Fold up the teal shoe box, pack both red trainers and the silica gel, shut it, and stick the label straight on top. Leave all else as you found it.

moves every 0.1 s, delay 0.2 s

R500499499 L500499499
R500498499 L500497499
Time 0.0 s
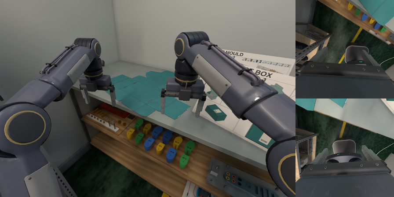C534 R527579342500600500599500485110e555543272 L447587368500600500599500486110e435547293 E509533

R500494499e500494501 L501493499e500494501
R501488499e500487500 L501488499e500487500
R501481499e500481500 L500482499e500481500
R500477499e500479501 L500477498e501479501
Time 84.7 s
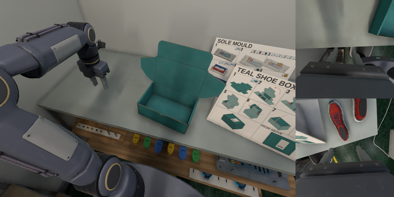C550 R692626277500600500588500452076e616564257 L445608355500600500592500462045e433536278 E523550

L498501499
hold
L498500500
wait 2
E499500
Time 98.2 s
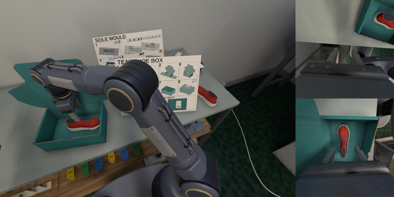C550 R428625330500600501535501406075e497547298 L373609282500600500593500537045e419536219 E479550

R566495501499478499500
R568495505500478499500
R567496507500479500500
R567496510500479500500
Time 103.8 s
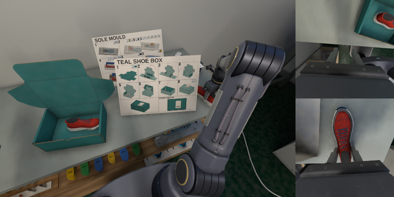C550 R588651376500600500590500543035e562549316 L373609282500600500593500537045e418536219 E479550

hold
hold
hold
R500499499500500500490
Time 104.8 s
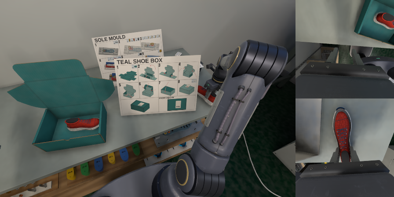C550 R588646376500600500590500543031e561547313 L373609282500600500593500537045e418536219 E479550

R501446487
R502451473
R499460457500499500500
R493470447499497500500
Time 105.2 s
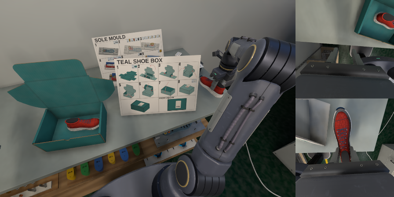C550 R588622369500600501590499543031e562541301 L373609282500600500593500537045e418536219 E479550

R480477445499496500500
R466482450500496501500
R452488460500496501500
R443494471499495500500
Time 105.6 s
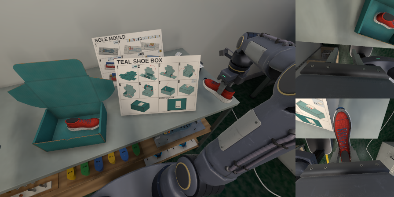C550 R581614350500600501588499547031e565536275 L373609282500600500593500537045e418536220 E479550

R437499481499494500500
R435502487500494501500
R434505490500493501500
R433506491500492501500
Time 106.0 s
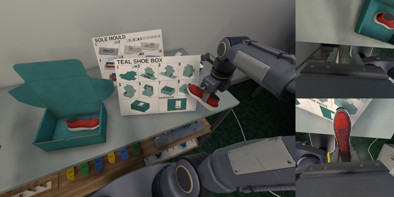C550 R557613340501600500584499554031e569537265 L373609282500600500593500537045e418536220 E479550

R434506491500491501500
R433505490500490501500
R433505488500488501500
R435504487499487501500
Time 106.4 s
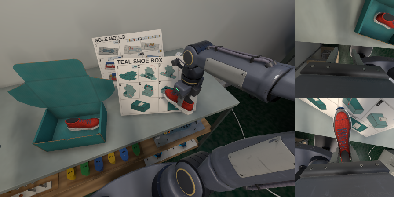C550 R529615336501600501577499564031e568536272 L373609282500600500593500537045e418536220 E479550

R434503486499485500500
R434502486500484500500
R435502485500483501500
R436501486500483501500
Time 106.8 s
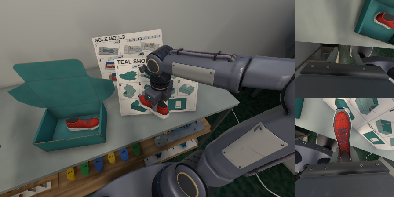C550 R502617331501600500562499578031e561535285 L373609282500600500593500537045e418536219 E479550

R434501487500482501500
R435502489500481501500
R434503489500480501500
R436503490500481501500e449509522
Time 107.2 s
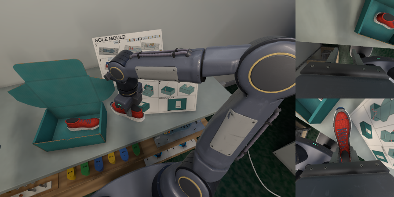C550 R475618325501600500540499592031e544536299 L373609282500600500593500537045e418536219 E479550

R435504489500479501500
R435505489500478501500
R438506489500478501500
R441506489500479501500
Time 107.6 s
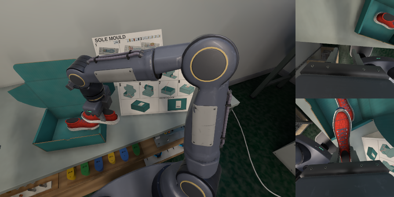C550 R445620320501600500507500600031e523541307 L373609282500600500593500537045e418536219 E479550

R454504490500483501500
R467503493500487501500
R483501496500492501500
hold
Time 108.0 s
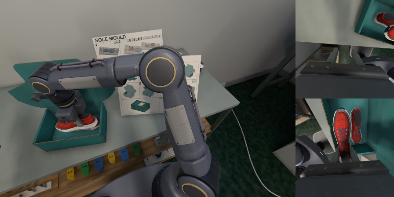C550 R428622317501600500486500599031e505549310 L373609282500600500593500537045e419536219 E479550

hold
hold
hold
hold
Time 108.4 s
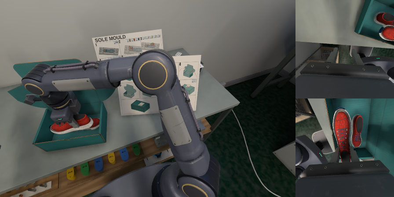C550 R427622317500600500483500599031e503550310 L373609282500600500593500537045e419536219 E479550

R502499500
hold
R502499500
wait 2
R502510499
R502522499
R502531499
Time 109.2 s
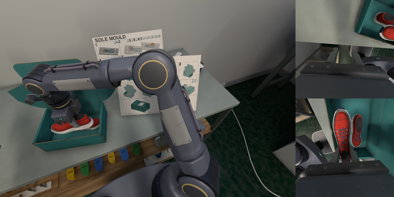C550 R427624317500600500483500599031e503550310 L373609282500600500593500537045e419536219 E479550

R502534499
R502532499
R502527500
R501525500
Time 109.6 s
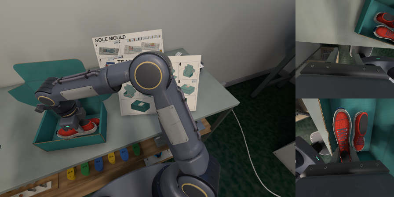C550 R427637316500600500483500599031e501553312 L373609282500600500593500537045e419536219 E479550

R501524499
R501523499
R501519499500500500520
R502511500
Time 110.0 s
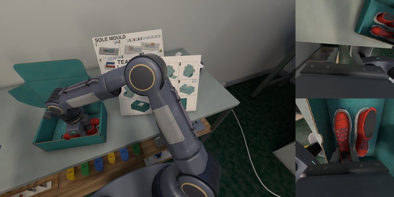C550 R427648317500600500483500599031e498556314 L373609282500600500593500537045e419536219 E479550

hold
hold
R501501500
hold
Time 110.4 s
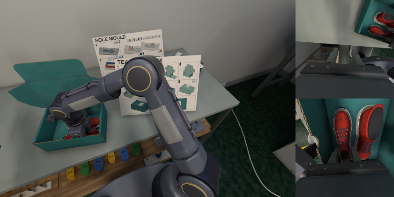C550 R427651317501600500483500599050e497557314 L373609282500600500593500537045e419536219 E479550

hold
hold
R501486500
R501469500
R501451499
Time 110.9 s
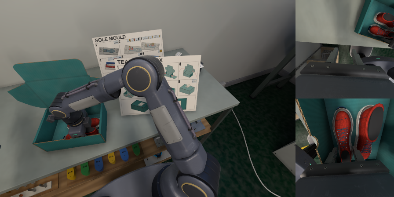C550 R427650317501600500483500599051e497556314 L373609282500600500593500537045e419536219 E479550

R506444499500500500538
R523452505502503500500
R543468512503506501500
R558482517503509501500
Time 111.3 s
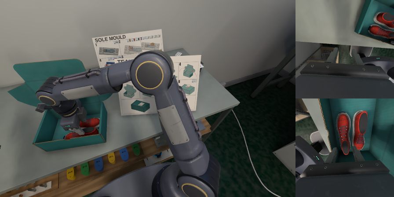C550 R431629318500600501485499599051e506549310 L373609282500600500593500537045e419536219 E479550

R562492518503509500500
R564496519503510500500
R564497519504510501500
R564496520504510501500
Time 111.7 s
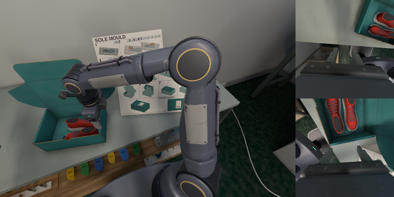C550 R455624325499600506498494600089e528540307 L373609282500600500593500537045e418536219 E479550

R565496521504510501500
R564497521504511501500
R563497520504511501500
R564496520504512501500
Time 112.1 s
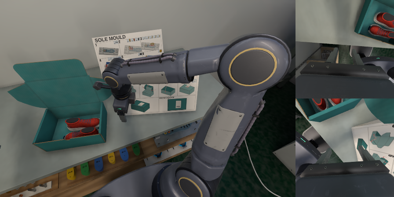C550 R481623334498599512513489599089e548536297 L373609282500600500593500537045e418536219 E479550

R564495519504512501500
R563495518504511502500
R565495518505512502500
R565495517505513502500
